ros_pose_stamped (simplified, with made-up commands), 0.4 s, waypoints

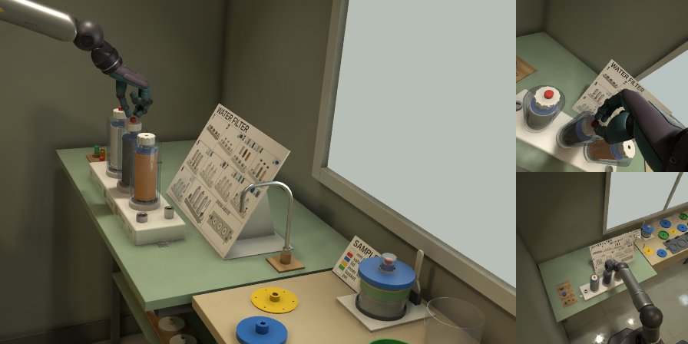R 592 5 264, 3 0 -100, 100 0 3, 7, tips 15 36 124, 23 57 125, 6 60 125, -10 40 66, -21 39 59. Base. Camera 90 -1597 744, 46 82 -35, 89 -46 8
pose: {position: {x: 0.5918, y: 0.0054, z: 0.2636}, orientation: {x: 0.709, y: 0.705, z: 0.012, w: 0.012}}
gripper: {position: 0.0072}
thumb: {thumb_x: 0.0150, thumb_y: 0.0361, thumb_z: 0.1242}
index: {index_x: 0.0232, index_y: 0.0567, index_z: 0.1252}
middle: {middle_x: 0.0062, middle_y: 0.0599, middle_z: 0.1248}
ring: {ring_x: -0.0102, ring_y: 0.0400, ring_z: 0.0660}
little: {little_x: -0.0212, little_y: 0.0392, little_z: 0.0593}
base: {forward: 0.0000, left: 0.0000, turn_left: 0.000}

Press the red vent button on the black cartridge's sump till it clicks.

pose: {position: {x: 0.5913, y: 0.0064, z: 0.2563}, orientation: {x: 0.708, y: 0.706, z: 0.013, w: 0.012}}
gripper: {position: 0.0005}
thumb: {thumb_x: 0.0153, thumb_y: 0.0438, thumb_z: 0.1215}
index: {index_x: 0.0229, index_y: 0.0539, index_z: 0.1244}
middle: {middle_x: 0.0062, middle_y: 0.0557, middle_z: 0.1236}
ring: {ring_x: -0.0098, ring_y: 0.0402, ring_z: 0.0630}
little: {little_x: -0.0212, little_y: 0.0392, little_z: 0.0573}
base: {forward: 0.0003, left: 0.0001, turn_left: 0.000}
